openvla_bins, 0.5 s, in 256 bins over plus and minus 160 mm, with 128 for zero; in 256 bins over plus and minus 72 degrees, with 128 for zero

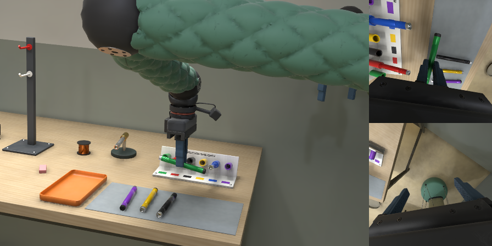R 438 -78 1342, -7 96 26, 88 -6 48, 110. L -9 101 1235, -3 97 23, -30 21 -93, 13. Camera 509, 7 -96 -26

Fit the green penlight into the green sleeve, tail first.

128 128 128 128 128 128 255 108 116 147 133 66 117 0
